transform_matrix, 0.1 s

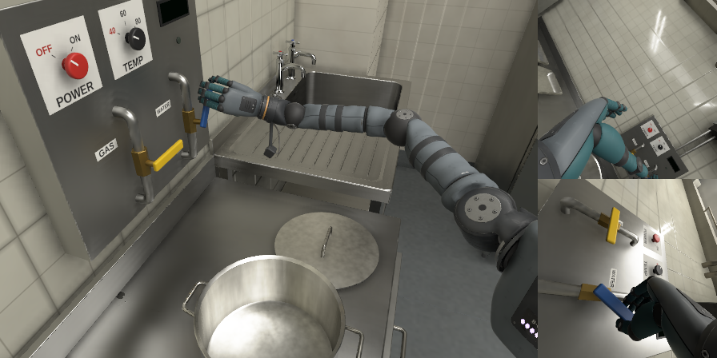R 378 -765 405, 49 -87 0, 78 44 45, 16, tips 16 26 125, 21 56 125, 4 57 125, -13 64 121, -28 54 109. L 303 55 586, 13 -98 17, -99 -14 -3, 96, tips 15 12 123, 21 -106 124, 4 -106 125, -13 -107 122, -28 -104 102. Camera 603 98 794, -34 -74 -59, -91 42 0
right matrix: 0.393 0.778 0.490 0.378 0.221 0.437 -0.872 -0.765 -0.893 0.451 0.000 0.405; gripper: 0.016; thumb: 0.016 0.026 0.125; index: 0.021 0.056 0.125; middle: 0.004 0.057 0.125; ring: -0.013 0.064 0.121; little: -0.028 0.054 0.109
left matrix: -0.051 -0.990 0.132 0.303 0.165 -0.138 -0.977 0.055 0.985 -0.028 0.170 0.586; gripper: 0.096; thumb: 0.015 0.012 0.123; index: 0.021 -0.106 0.124; middle: 0.004 -0.106 0.125; ring: -0.013 -0.107 0.122; little: -0.028 -0.104 0.102

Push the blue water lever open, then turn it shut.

right matrix: 0.283 0.818 0.501 0.388 0.115 0.490 -0.864 -0.756 -0.952 0.302 0.045 0.411; gripper: 0.000; thumb: 0.017 0.054 0.116; index: 0.020 0.047 0.121; middle: 0.005 0.052 0.123; ring: -0.013 0.062 0.121; little: -0.028 0.055 0.109
left matrix: -0.052 -0.990 0.132 0.304 0.166 -0.139 -0.976 0.055 0.985 -0.029 0.171 0.586
